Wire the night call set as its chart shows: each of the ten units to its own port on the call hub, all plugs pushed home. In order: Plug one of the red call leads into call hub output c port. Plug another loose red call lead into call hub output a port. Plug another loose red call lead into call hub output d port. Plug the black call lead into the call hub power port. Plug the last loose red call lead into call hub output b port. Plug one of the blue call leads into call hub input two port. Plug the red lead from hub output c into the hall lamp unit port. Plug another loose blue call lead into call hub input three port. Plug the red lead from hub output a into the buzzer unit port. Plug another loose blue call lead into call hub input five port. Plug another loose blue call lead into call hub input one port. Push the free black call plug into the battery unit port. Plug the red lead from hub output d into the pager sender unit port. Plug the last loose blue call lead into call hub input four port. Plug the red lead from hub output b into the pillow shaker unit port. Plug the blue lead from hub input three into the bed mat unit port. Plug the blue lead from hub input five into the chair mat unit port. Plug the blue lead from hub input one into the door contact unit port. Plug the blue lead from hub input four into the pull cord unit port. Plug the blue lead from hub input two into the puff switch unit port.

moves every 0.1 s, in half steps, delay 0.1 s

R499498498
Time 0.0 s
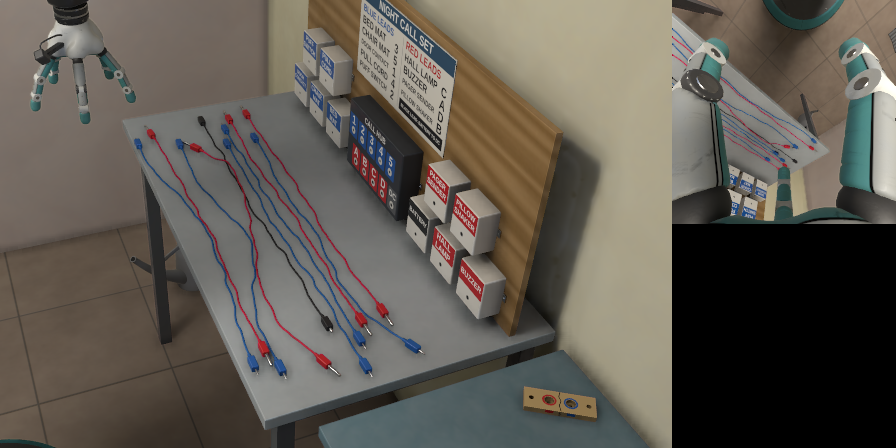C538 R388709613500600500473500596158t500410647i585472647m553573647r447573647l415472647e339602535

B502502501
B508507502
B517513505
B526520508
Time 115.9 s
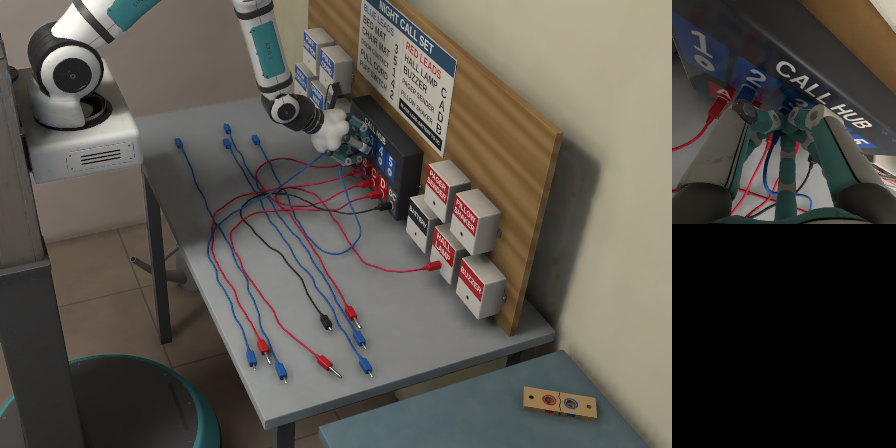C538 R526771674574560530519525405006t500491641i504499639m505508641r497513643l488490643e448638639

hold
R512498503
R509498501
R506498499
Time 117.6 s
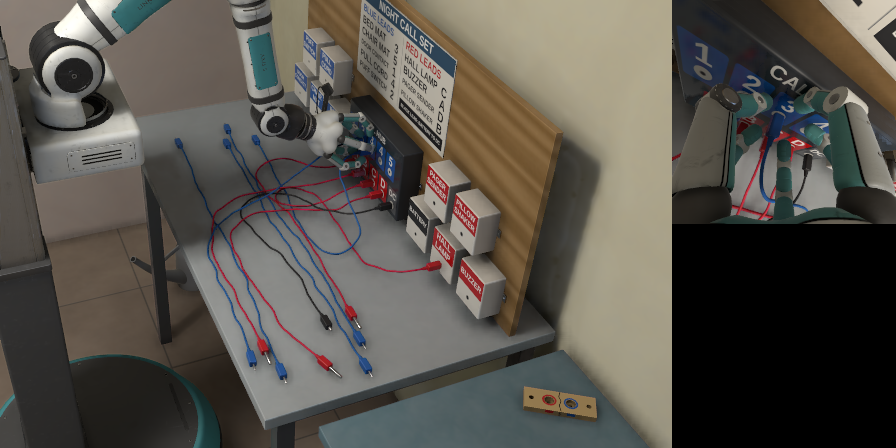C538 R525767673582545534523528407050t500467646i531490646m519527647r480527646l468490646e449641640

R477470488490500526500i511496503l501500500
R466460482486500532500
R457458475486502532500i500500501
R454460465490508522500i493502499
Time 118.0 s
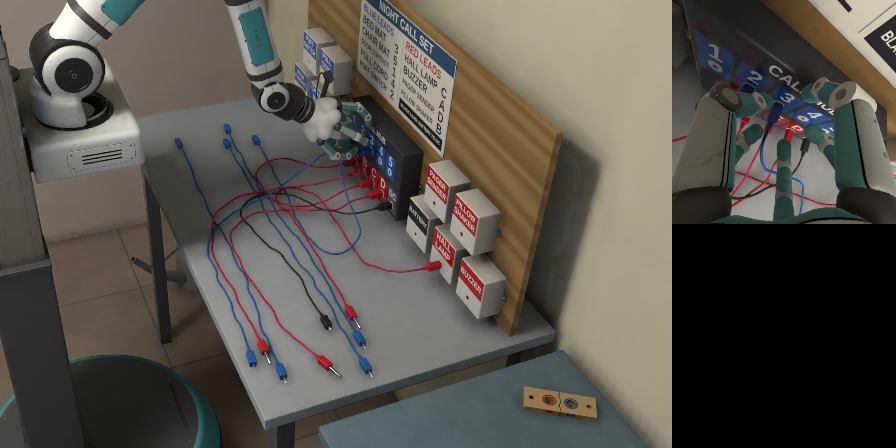C538 R518761670571564529517524404050t500467646i541487648m519527647r481527646l468490646e438626635

R461468456496516511500i491503498
R472482440500526504500i492503498
R482494427501534502500
R490502422500536500500
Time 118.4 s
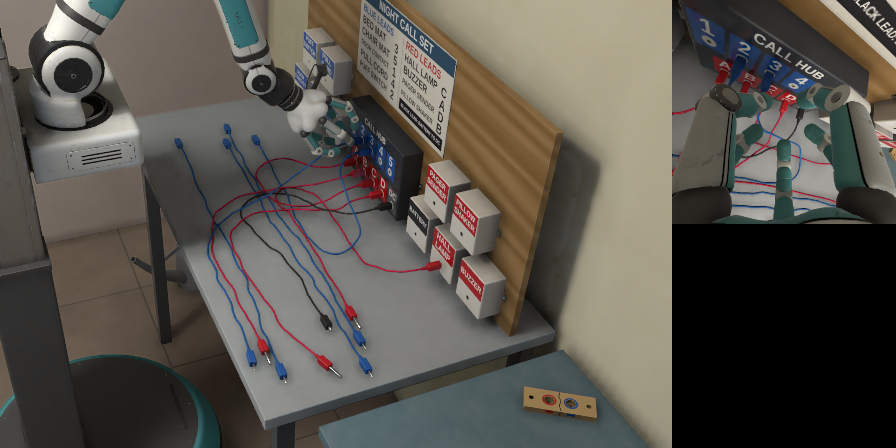C538 R512757658571568515499523403050t500467646i532490647m519527647r481527646l468490646e432620631

R496506419500536500500i499500500
R499510418500538500500
R501514417500538500500
R504516418500538500500
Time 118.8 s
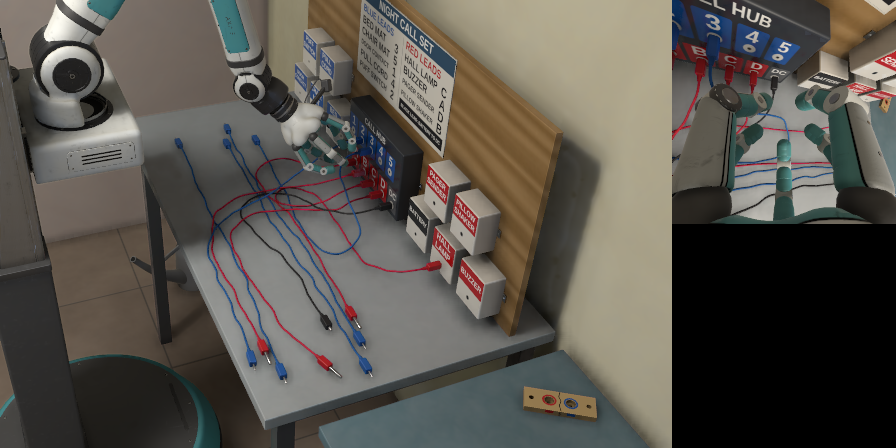C538 R512759640573568496473523407050t500467646i531490647m519527647r481527646l468490646e433621629

R506516419500538500500
R507516421499538503500
R506516419499536503500
R505516420500536500500
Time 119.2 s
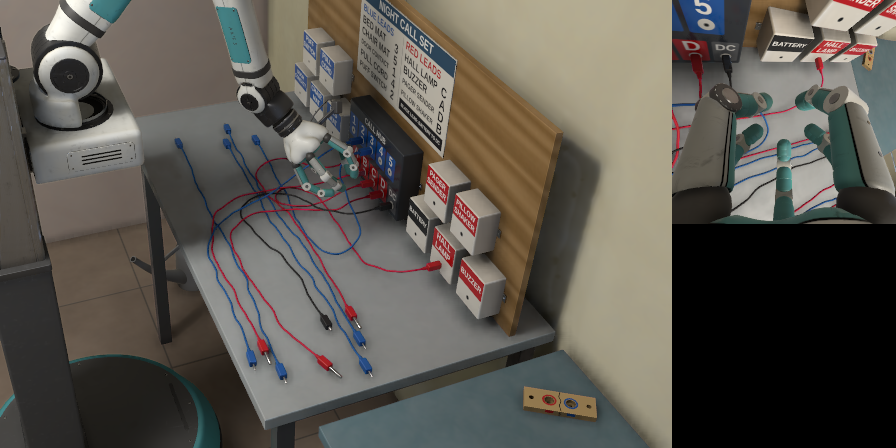C538 R513763622568569476448523418050t500467646i531490647m519527647r481527646l468490646e438623626

R507516421500538500500
R507516421500538500500
R507518421500536500500
R507518421501536502500
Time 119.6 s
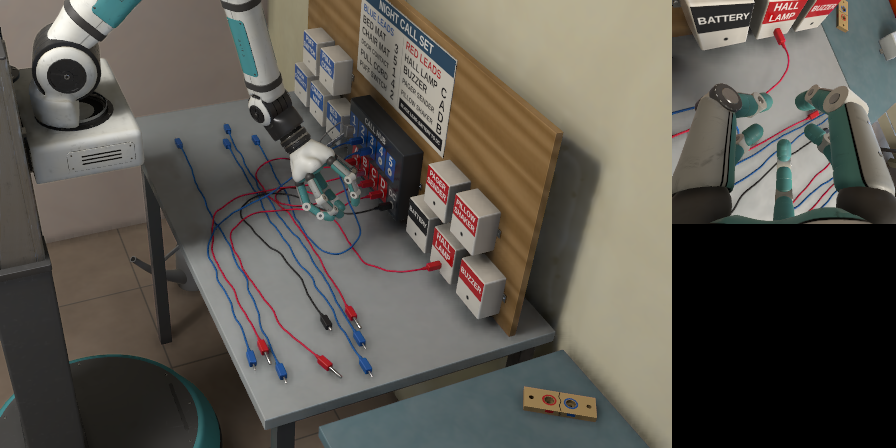C538 R514767605559570459428523435050t500467646i531490647m519527647r481527646l468490646e444627623

R509520420501538502500
R507522421498538501500
R508524423498536501500
R510528426500536500500
